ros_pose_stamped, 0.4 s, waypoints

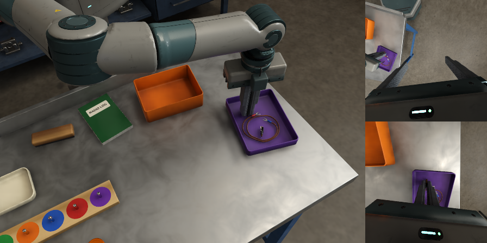R 680 -46 20, 0 0 -100, 66 75 0, 7. L 698 264 267, 0 0 -100, 0 100 0, 128. Base. Camera 893 -531 686, -39 43 -81, 78 62 -5
right_pose: {position: {x: 0.6796, y: -0.0459, z: 0.0195}, orientation: {x: 0.353, y: 0.936, z: 0.000, w: 0.001}}
right_gripper: {position: 0.0071}
left_pose: {position: {x: 0.6983, y: 0.2643, z: 0.2670}, orientation: {x: 0.000, y: -1.000, z: 0.000, w: 0.001}}
left_gripper: {position: 0.1280}
base: {forward: 0.0000, left: 0.0000, turn_left: 0.000}

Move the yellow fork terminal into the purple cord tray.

right_pose: {position: {x: 0.6787, y: -0.0458, z: 0.0202}, orientation: {x: 0.353, y: 0.936, z: 0.003, w: 0.002}}
right_gripper: {position: 0.0221}
left_pose: {position: {x: 0.6980, y: 0.2641, z: 0.2672}, orientation: {x: 0.000, y: -1.000, z: -0.001, w: 0.000}}
base: {forward: -0.0006, left: -0.0006, turn_left: 0.000}
